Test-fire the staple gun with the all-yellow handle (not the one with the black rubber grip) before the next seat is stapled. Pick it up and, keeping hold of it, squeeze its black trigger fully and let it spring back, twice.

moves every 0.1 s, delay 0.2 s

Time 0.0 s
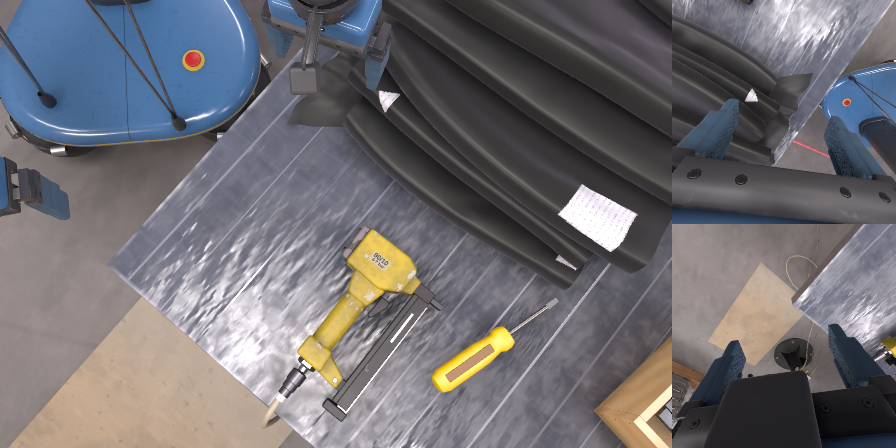C581 R419673280504600497599497517094e369622346 L501673322502600494407504537094e454638386

hold
R502498500501503498500 L500499499499500499500
R506495499503507494496 L501498496497500498497
R511491499505512489500 L502498493495501498500
R514489498508517486493 L502498491493501497500
R516488498510520485500 L503497489492501496500
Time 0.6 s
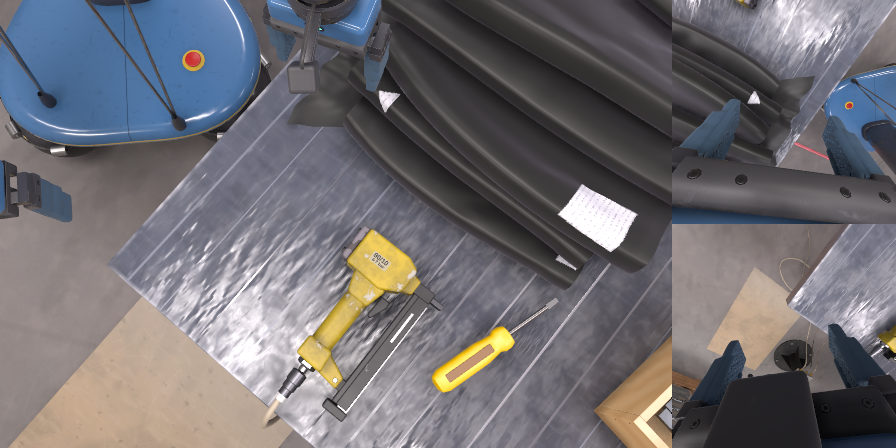C581 R421671280513599501599487506090e369621345 L502673320504599490408508537091e453638387

R517487498511520484500 L503495487491501496493
R516486498512520485500 L504494484489501495500
R515486497513520486495 L505494481488501494495
R516487498514519486500 L505493478487502494500
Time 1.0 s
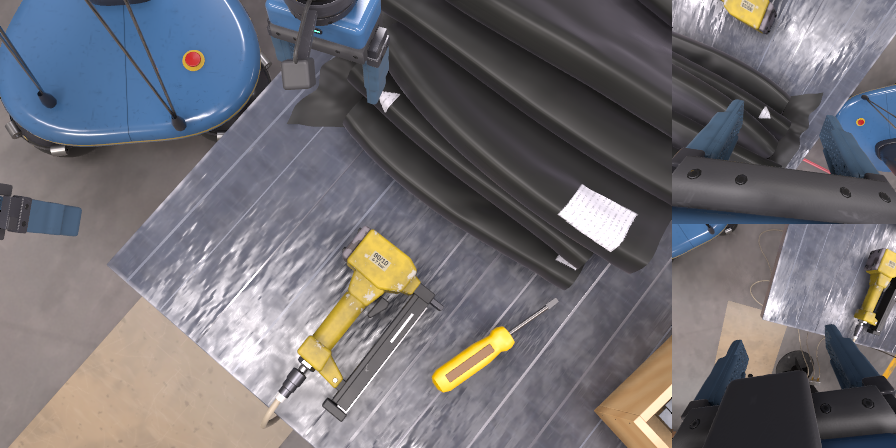C581 R429665279537593509590467472087e366621342 L503671314511597476409519537084e451639389

R515487498515519486500 L506491475487502494495
R515487497515519487500 L506491473489501495500
R514487497516518488496 L506491473491501496494
R514486497518517488500 L506491473492502497500
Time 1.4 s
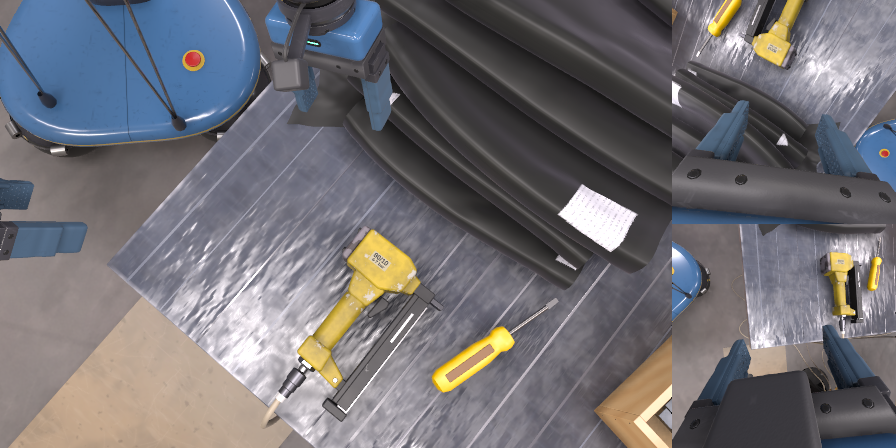C581 R436660278559580514569460440082e364620340 L506667303518589459412533534074e451639389

R514486498519517489500 L506491474493502498495
R514487497519517489500 L506491475495501499500
R513487497519516489496 L505491475496502500495
R512487497520515489500 L504491475497503501500
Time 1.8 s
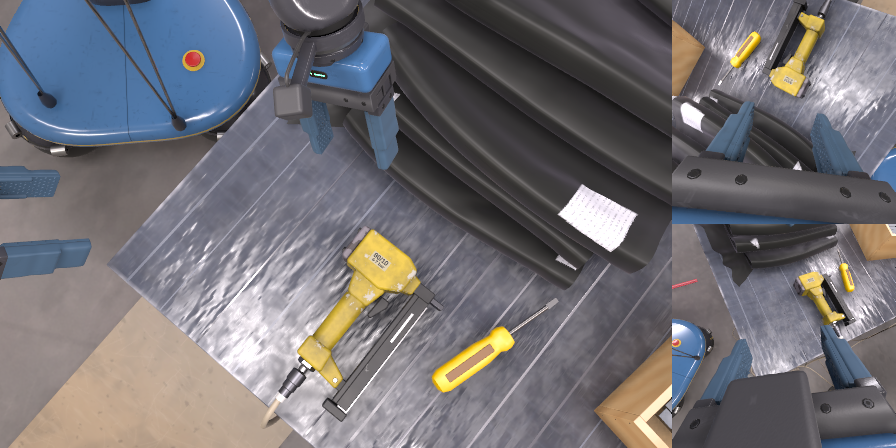C581 R442654276575564516543471414078e363620338 L508664291519584450414539532063e454638384

R512487497521515490500 L504491475498504503500
R513487497521514490500 L504492475499504505500
R512487497521514490500 L503493475499505507500
R512487497522513490500 L502493476500507508500
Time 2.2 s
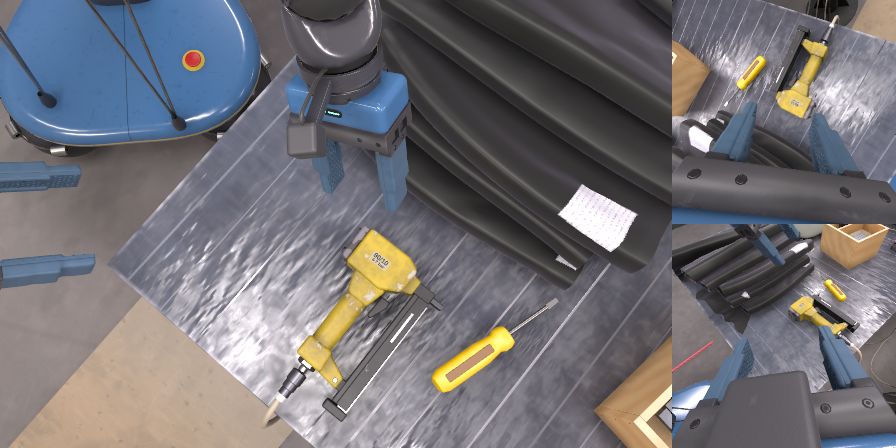C581 R447648275588545515519496402074e362620338 L510660280513583446414536536058e460635375

R512487497523512490497 L502492477500508510500
R511487496523512490500 L501492479501508511500
R511487496523511490500 L501493482501509511500
R511487496523510490500 L500494485501509511500
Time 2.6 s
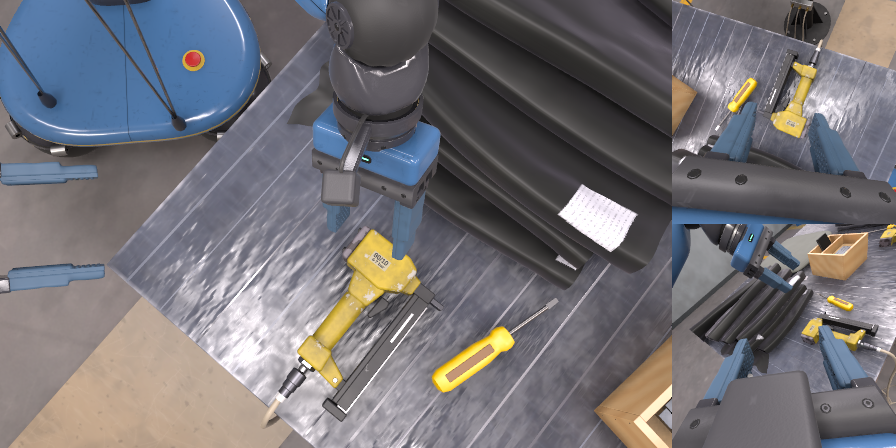C581 R453642273596527509501529404074e362620339 L511657269494584446414523546058e469629364

R510487496523510490500 L500495489501508511500
R510487496524510490500 L499495491501507509500
R510487496524509489500 L499495493500506508500
R509489497523508490500 L499496494500505507500
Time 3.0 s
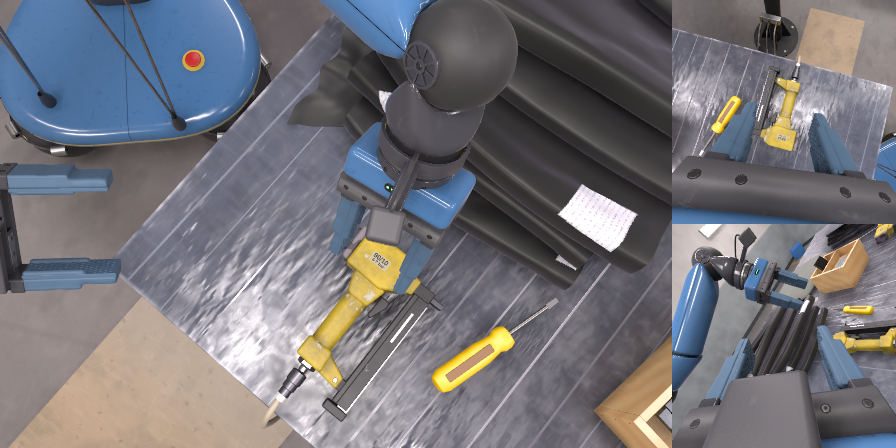C581 R457637271600510501494562422071e363621341 L510655264474583450418509557058e478622355

R508490497522507490500 L500498495501504506500
R507491496518506492500 L500498496501503504500
R505493497513504494500 L500498498500503503500
R502496499507502496500 L499499499
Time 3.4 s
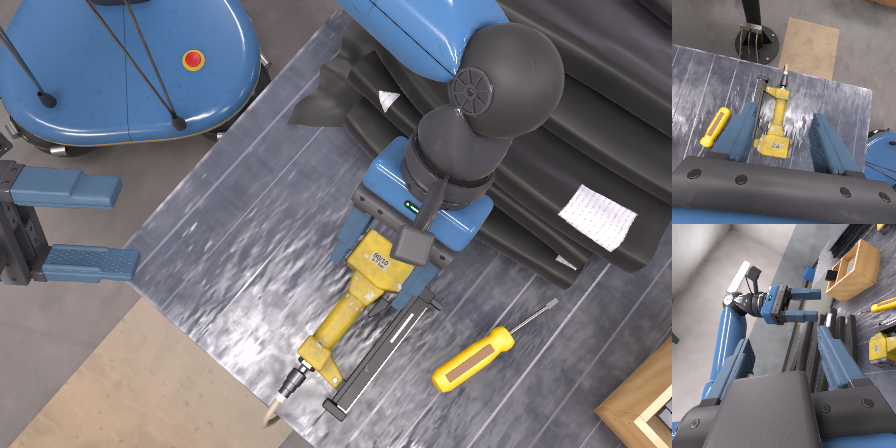C581 R461632269600497491498584446071e364622343 L510654261464580453422501562058e482617351

R500499500
hold
hold
hold
R500501500 L500501500
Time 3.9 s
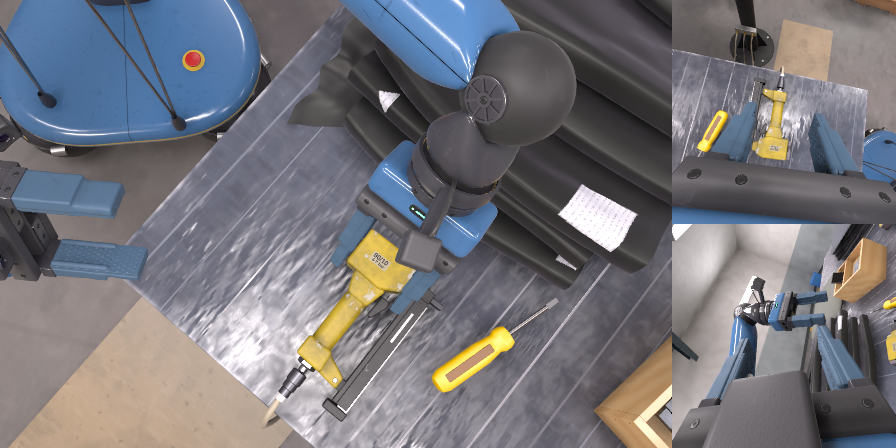C581 R462631269599494489500588452071e364623344 L510654261462580453423500563058e483617350

R500505500e500506501 L500506500e500506500
R500511500e500514501 L500512500e500512500
R500517500e500519501 L500517500e500518500
R500522500e500520500 L500521500e500520500
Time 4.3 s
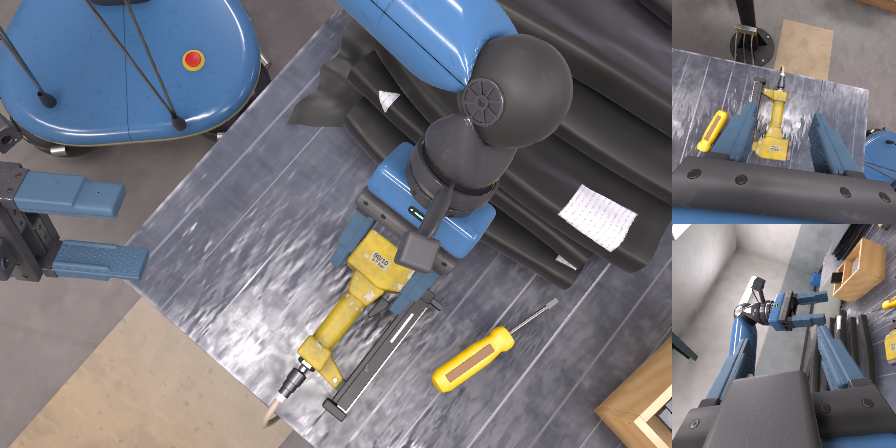C581 R462634269599494489500587451071e364625344 L510657261462580453423500563058e483619350

R500526500e500520500 L500525500e500521500
R500524500e500520500 L500524500e500520500
R500521500e500520500 L500521500e500520500
R500519500e500520501 L500519501e500520500
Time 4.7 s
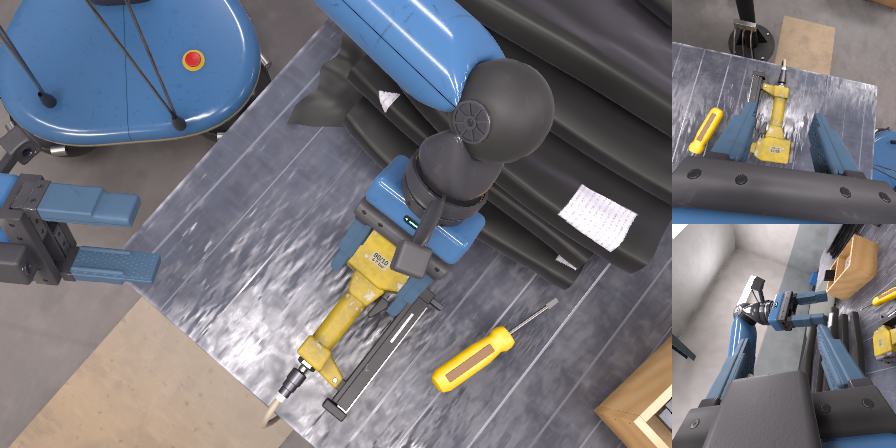C581 R462645269599494489500587451071e364634344 L510667261462580453423500563058e483629350

R500520500e500521501 L500520501e500520500
R500520500e500521501 L500520500e500520500
R500520500e500521501 L500520500e500520500
R500520500e500521501 L500520500e500520500
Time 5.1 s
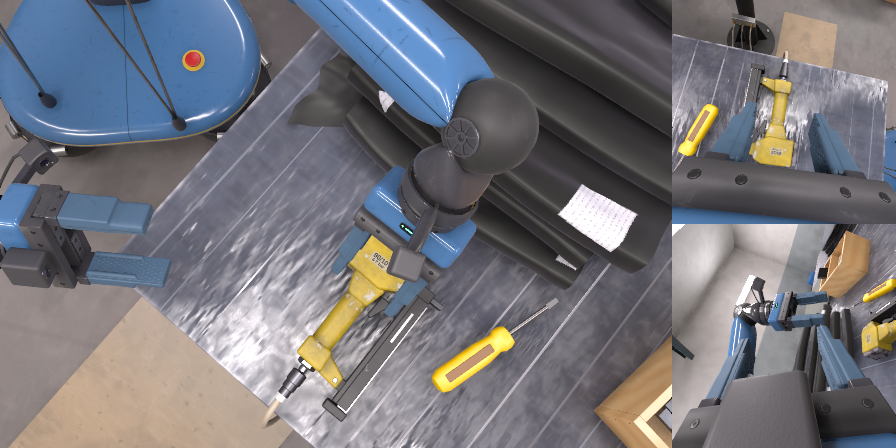C581 R462654269599494489500587451071e364643343 L510676261462580453423500563058e483638351

R500520500e500521501 L500520500e500521500
R500519501e500522501 L500519500e500521500
R500519501e500522501 L500519501e500521500
R500522500e500521501 L499521501e500521500
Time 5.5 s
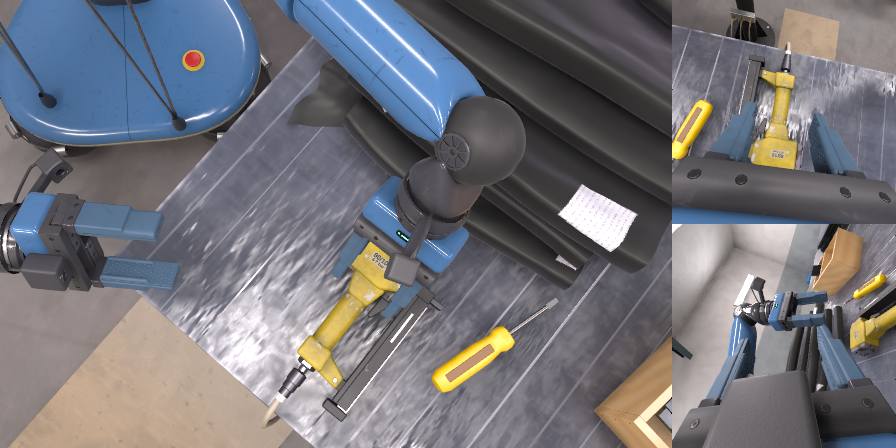C581 R462663269599494489500587451071e364653343 L510686261462580453423500563058e483647350

R500521500e500521500 L499521500e500521500
R500520500e500521501 L500520500e500520500
R499518500e499521501 L500518500e500520500
R499513500e499521502 L500513500e501519499
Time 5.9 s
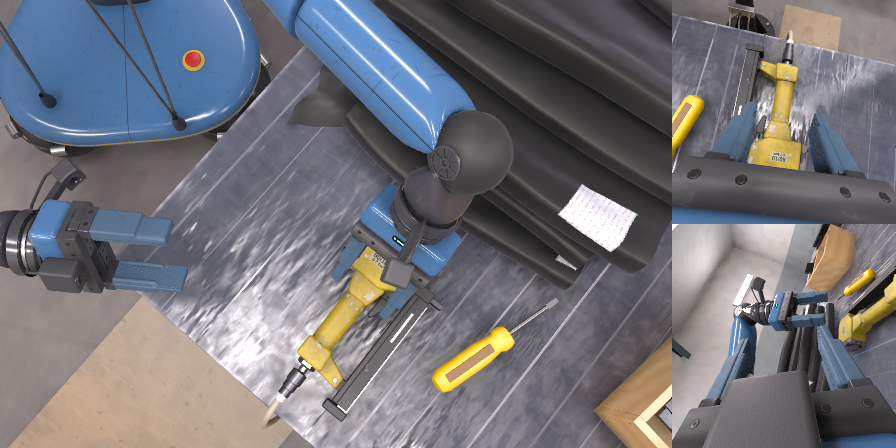C581 R462672269599494489500587451071e364662343 L510695261462580453423500563058e483656351

R500507500e499513501 L500506500e500511499
hold
hold
hold
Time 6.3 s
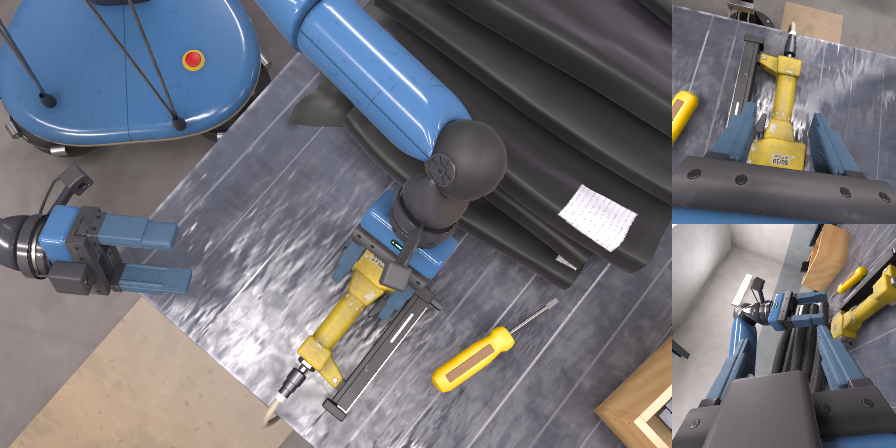C581 R462676268599494488500587451071e364668344 L510698261462580453423500563058e483662350

hold
hold
L497511499
L495521497
L493524495
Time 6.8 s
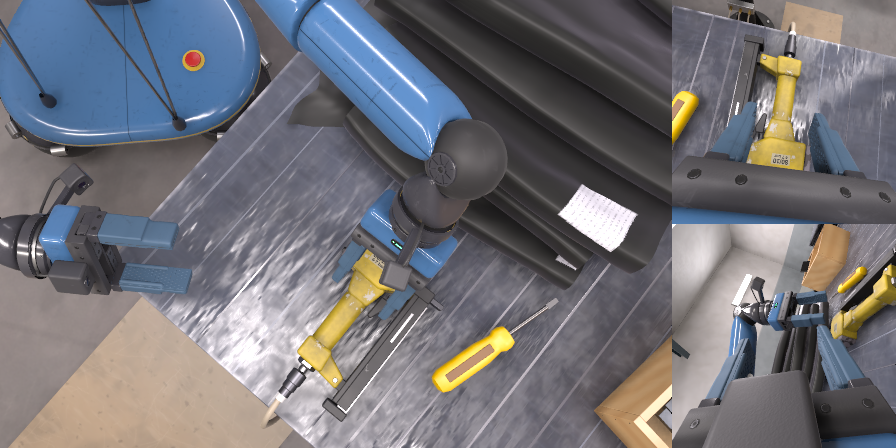C581 R462676269599494489500587451071e364667344 L510699261462580453423500563058e483662350

L493523494
L492521493
L492517491
L492515491
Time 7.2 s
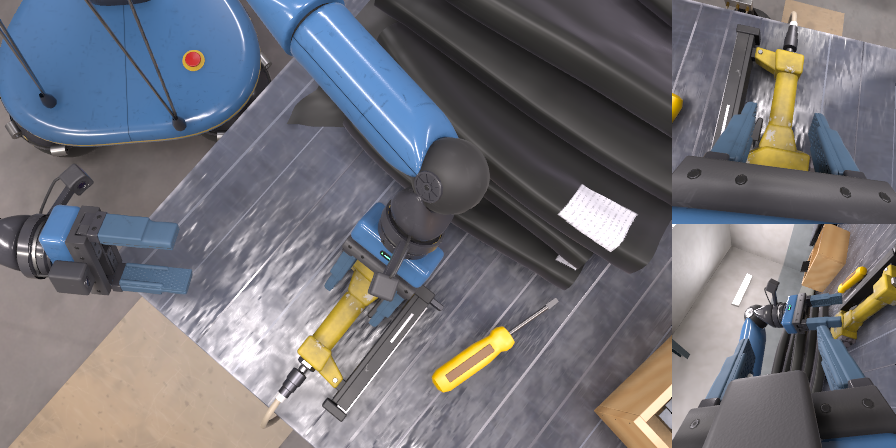C581 R462676268599494489500587451071e364667344 L507710258462580453423500563058e481662349

L493515491
L494512493
L495509495
L496508496
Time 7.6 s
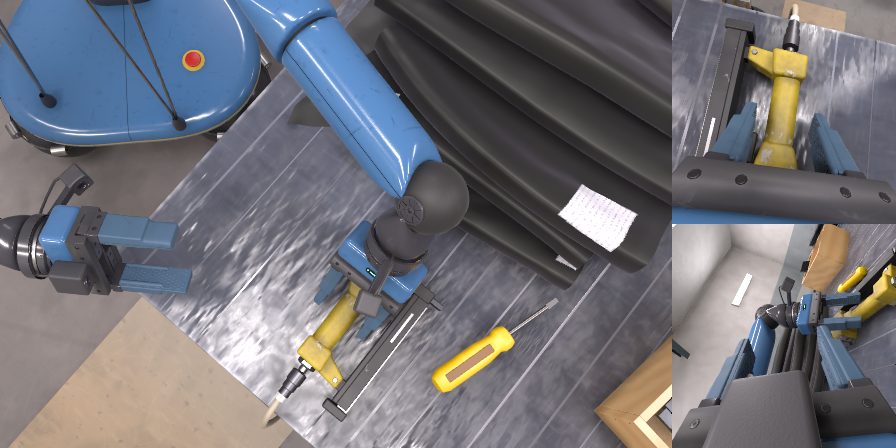C581 R462676269599494489500587451071e364667344 L504716254462580453423500564058e480660347

L497506496
L499503498
hold
L500500500
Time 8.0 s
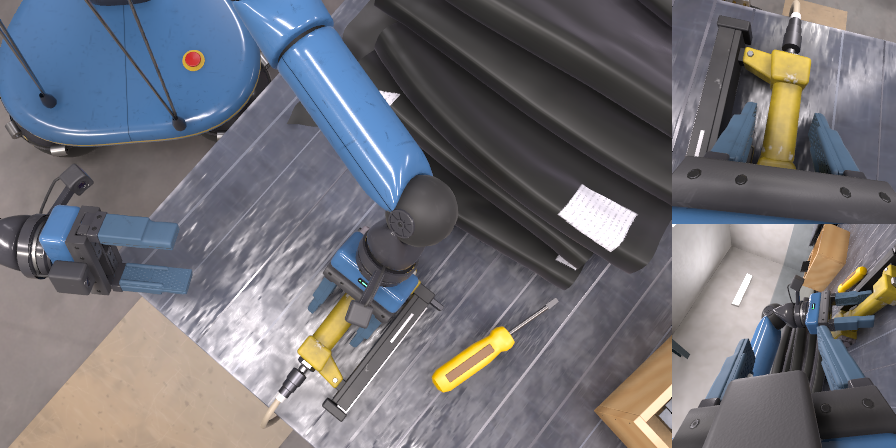C581 R462676269599494489500587451071e364667344 L502720253462580453423500563058e480659345

hold
L500500500501500500460
L500500500501500500460
L499499500500500500460
L499500501
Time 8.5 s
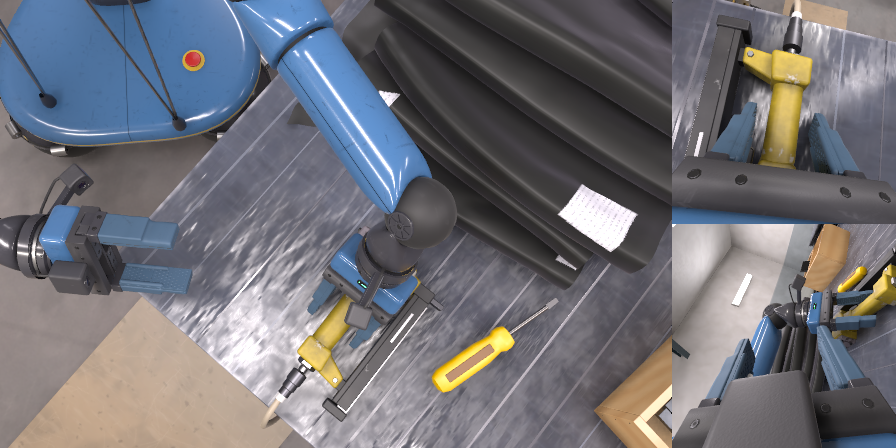C581 R462676269599494489500587451071e364667344 L502720252462580454423500563058e481659345

hold
L500500500500500500460
L500500500500500500464
hold
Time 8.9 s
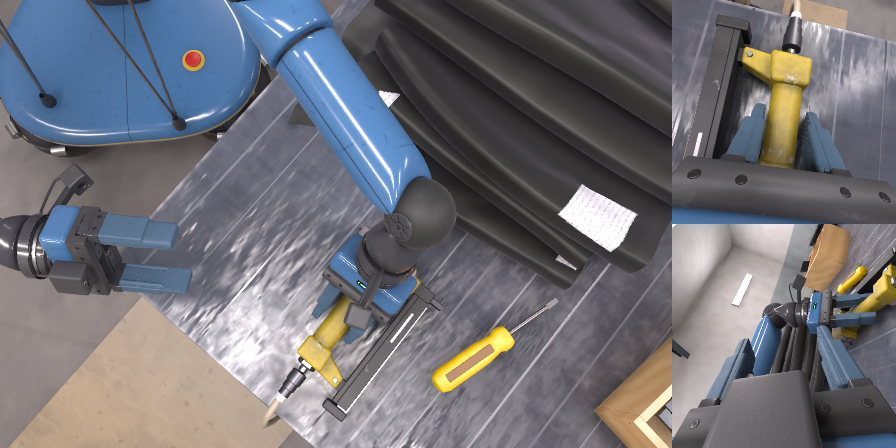C581 R462676269599494489500587451071e364667344 L502720253462580454423500563036e480659345

hold
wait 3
R500499500502501500500 L500489500
R501498500503501499500 L500478500
R501497501503501498500 L501468499
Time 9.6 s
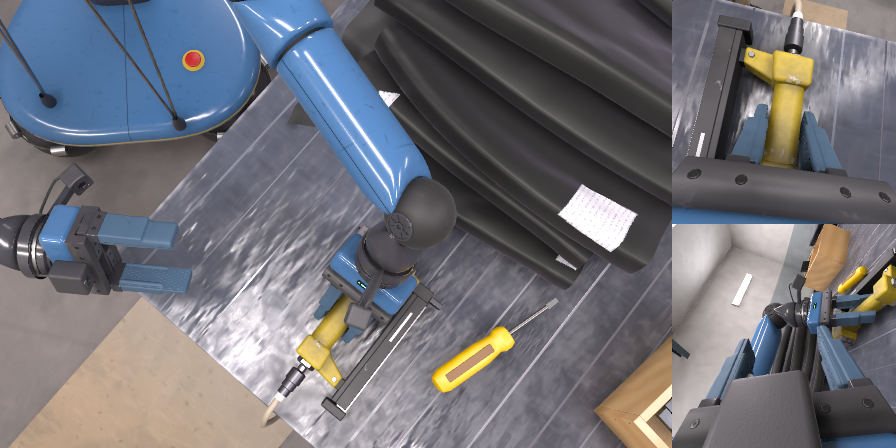C581 R462676268599494488500588453071e364668344 L502719253462580454423499563036e480660346

R500497501504501498500 L500462500500500500500
R500497501505501498500 L496463501502499505500
R501496500505501497500 L492468500505498511500
R502496499506501497500 L489472499508497516500
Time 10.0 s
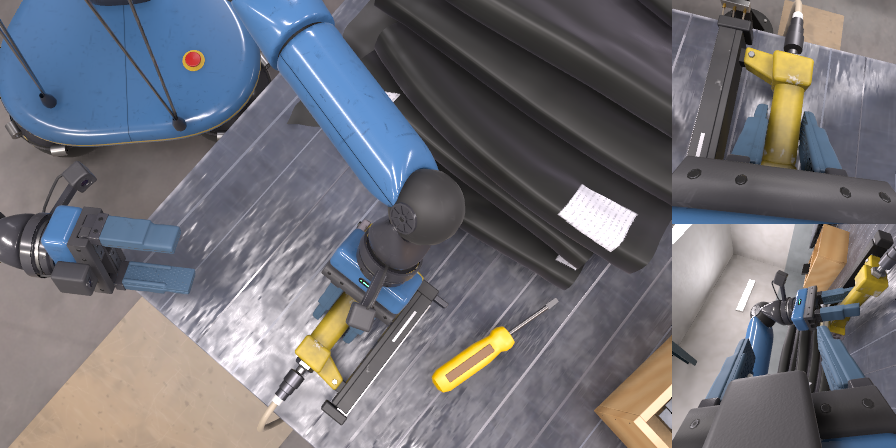C581 R463675268599492486502591458071e364668344 L501706253459579455422495562036e480660346

R503497499507501497500 L487474500511496519500
R503496500508502497500 L486475500511495521500
R502495500508502497500 L485474500511495521500
R501495500507502496500 L485474500511495520500
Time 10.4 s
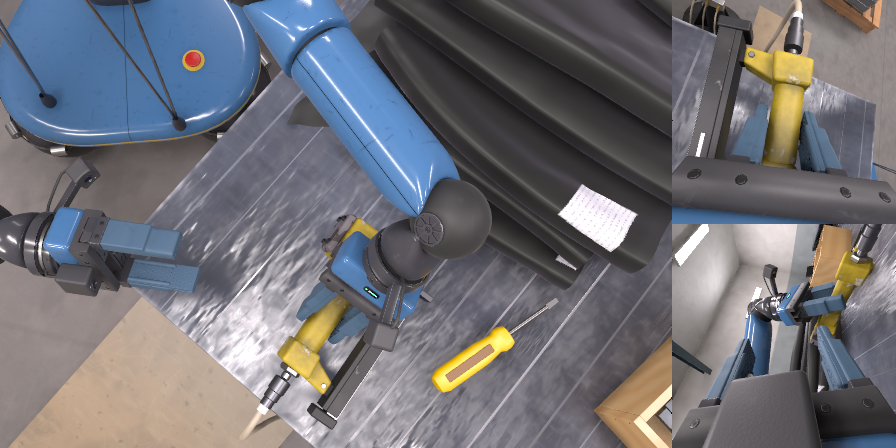C581 R464674267598489483505595468071e365668345 L495696252440571463424464554036e485652340

R501495500507502496500 L486474500510496520500
R502496500508502497500 L486474500511496521500
R502496499508502497500 L486473499511495521500
R502496500506501497500 L486473499511495520500
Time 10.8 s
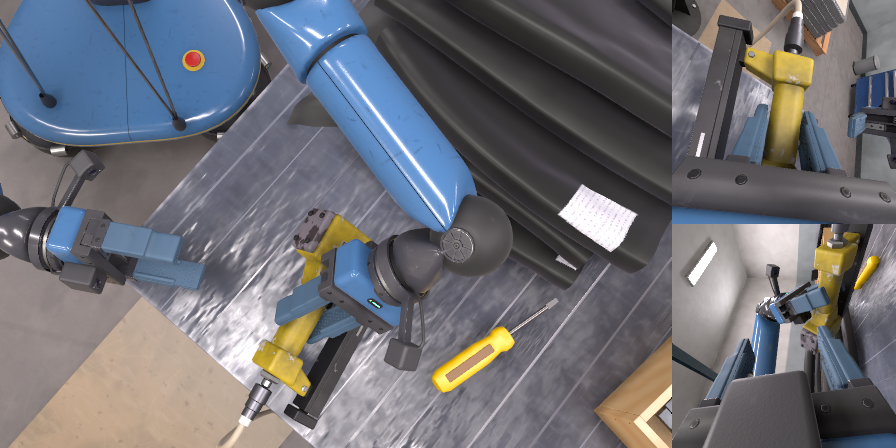C581 R465673267597486479509597479071e365668346 L489686252422555469437434540036e489644335

R502496500505501497500 L487474499511496520500
R501496500505501497500 L487474499511496521500
R501497500505501498500 L487474499510495520500
R501497500504501498500 L488476499509496518500
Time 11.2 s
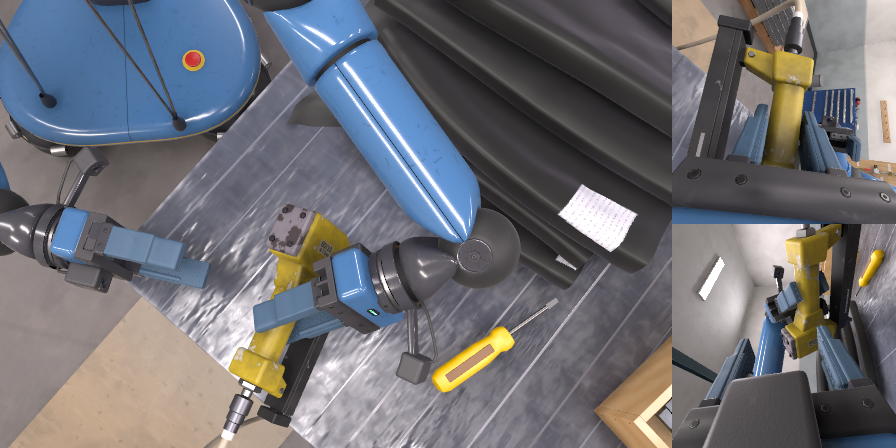C581 R466671266596484476514598488071e366668346 L483676251410534471459411522036e491637332

R500497501503501498500 L490479500508497516500
R500498501502501499500 L493484500506497512500
L496490501504498508500
L498493501
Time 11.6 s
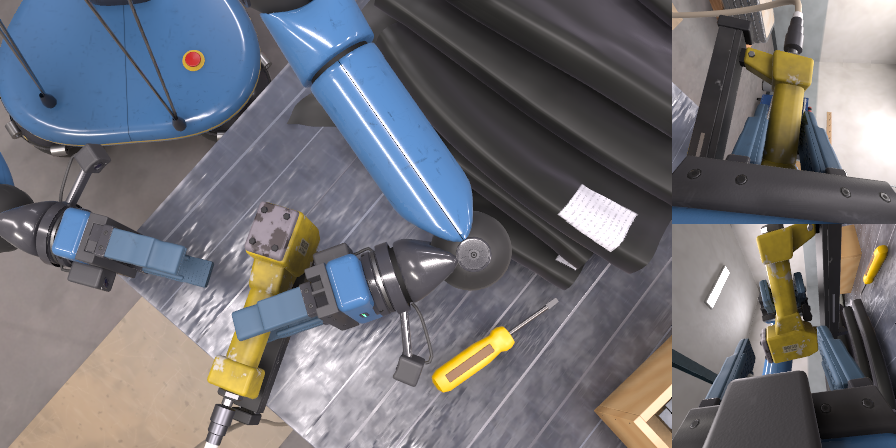C581 R467671266595483473516599493071e366669347 L479668250406516469480402509036e489640333

L499496501501500502500
hold
hold
hold
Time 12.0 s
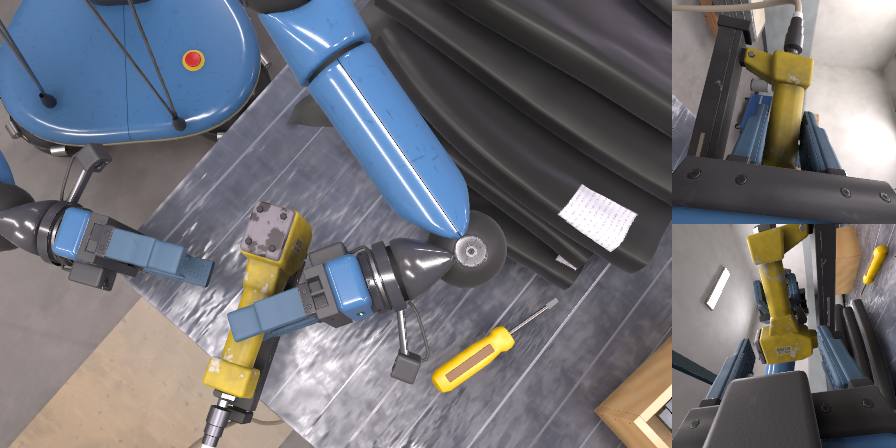C581 R467671266595483473516599493071e366669347 L478667250406513468485401507036e489640333

hold
R499498502
R498497502
hold
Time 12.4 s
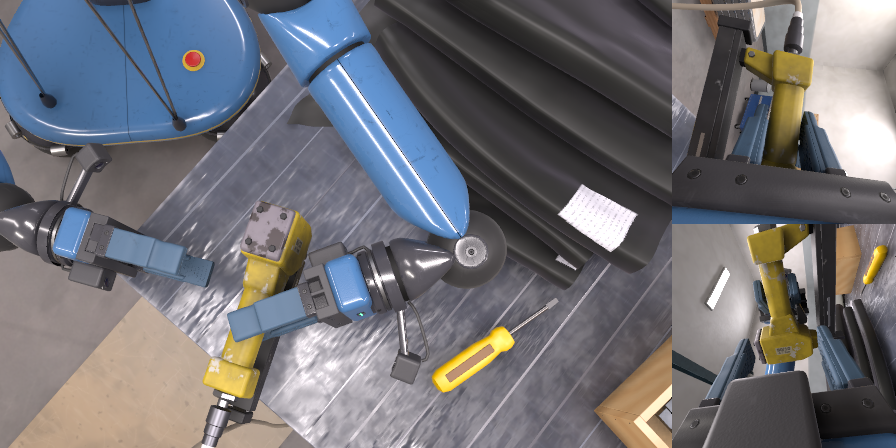C581 R467671266595483473516599493071e366669347 L478667250406513468484401507036e489640333

hold
hold
hold
hold
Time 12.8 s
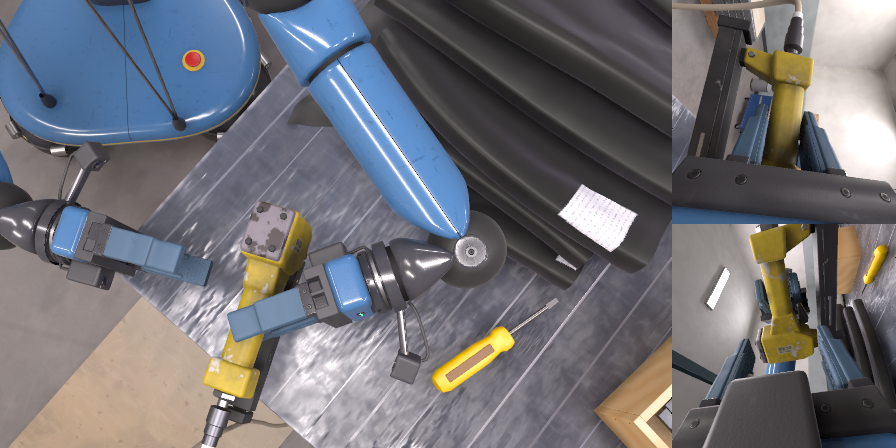C581 R466670266595483473516599493071e366669347 L478667250406513468484401507036e489640333

hold
R510498499
R521497496
R526496494500500500500
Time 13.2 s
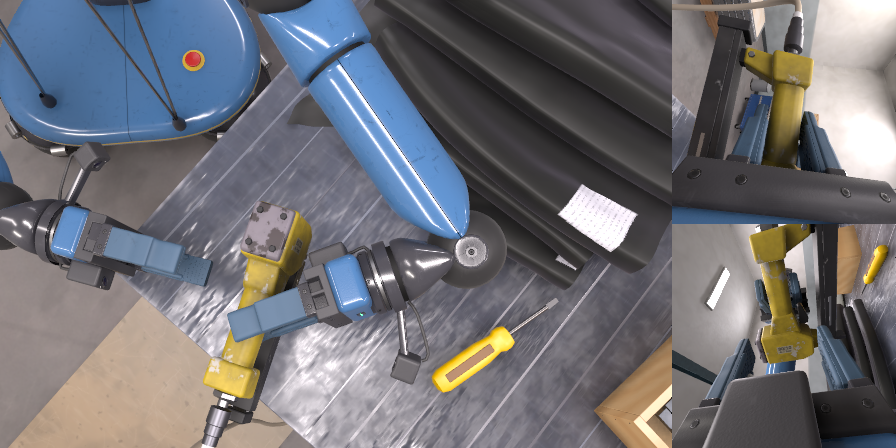C581 R468670266595483473516599493071e367668346 L478667250406513468484401507036e489640333

R526496494
R522495495 L500497501
R517496497
R513496497
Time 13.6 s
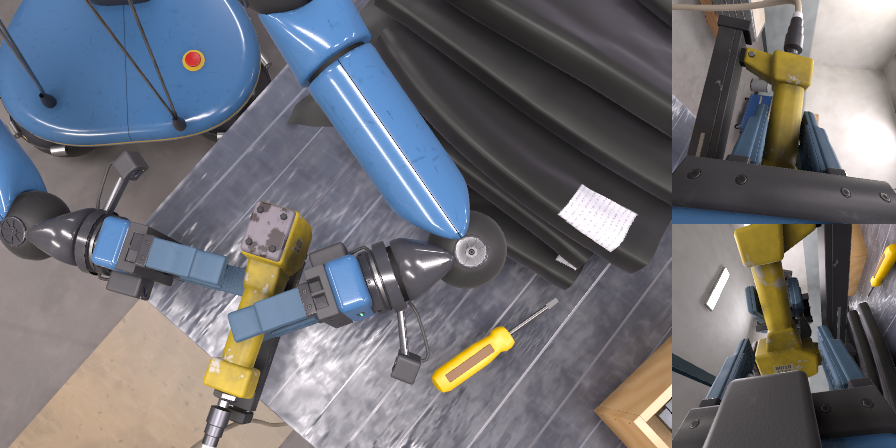C581 R480669262595483473516598493071e376659340 L478667250406513468484401507036e489640333

R512496498
R511497498
R509498498
R505498499
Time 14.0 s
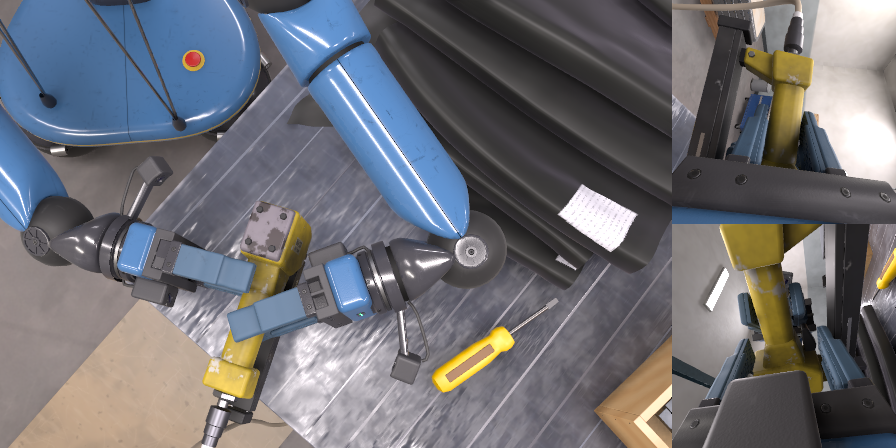C581 R485668261595483473516599493071e381653336 L478667250406513468484401507036e489640333

R501498501
hold
hold
R499499501500500500476
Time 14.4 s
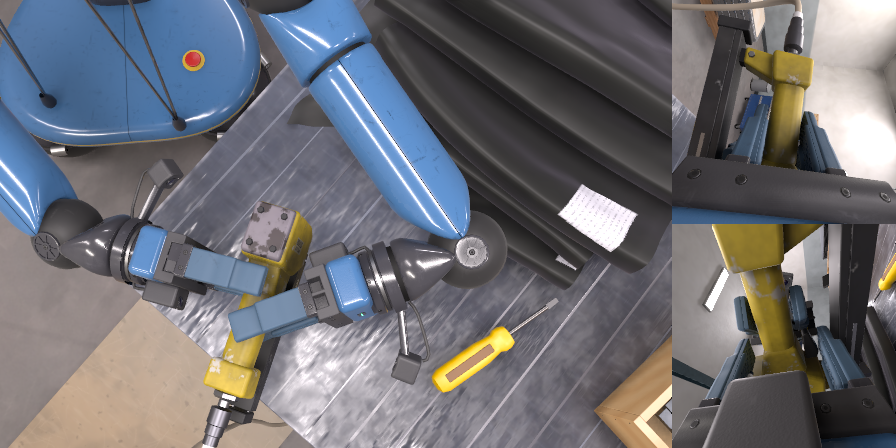C581 R487668260595483473516599493071e383650335 L478667250406513468484401507036e489640333

hold
hold
hold
hold
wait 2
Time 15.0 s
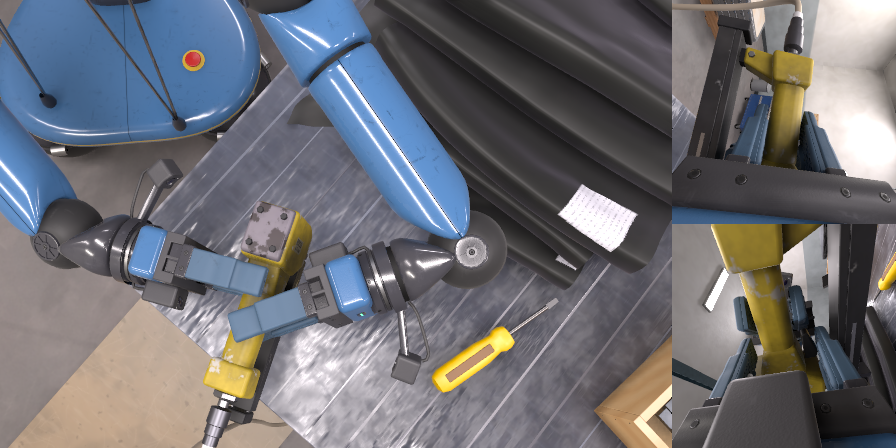C581 R487668260595483473516599494055e383650335 L478667250406513468484401507036e489640333

hold
R500499501500500500516
hold
hold
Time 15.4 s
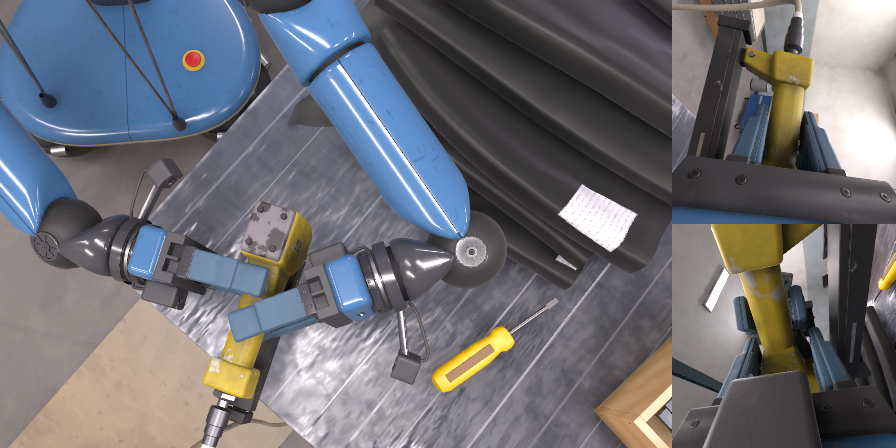C581 R487668260595483473516599494054e383650334 L478667250406513468484401507036e489640333

hold
hold
hold
hold
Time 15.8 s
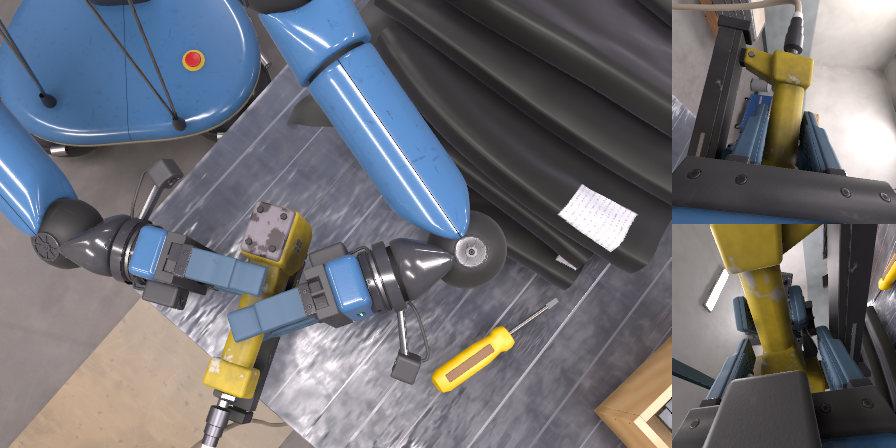C581 R487668260595483473516599494070e383650334 L478667250406513469484401507036e489640333

hold
R499498501500500500477
hold
hold
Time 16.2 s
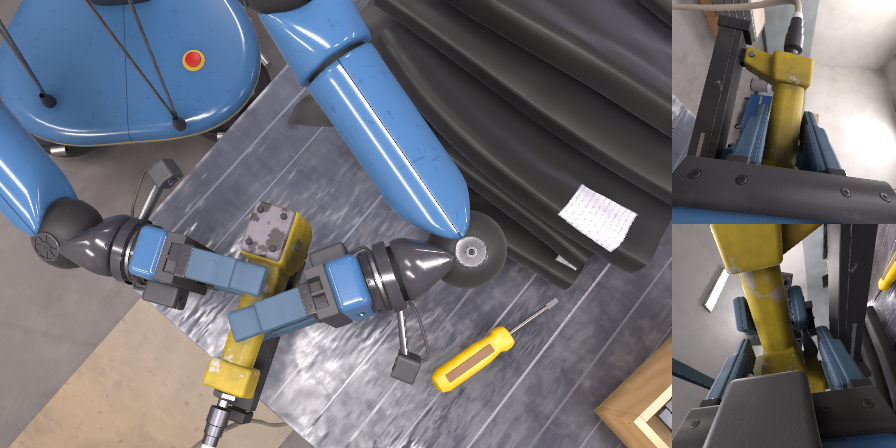C581 R487668260595483473516599494070e383650334 L478667250406513468484401507036e489640333

hold
hold
hold
hold
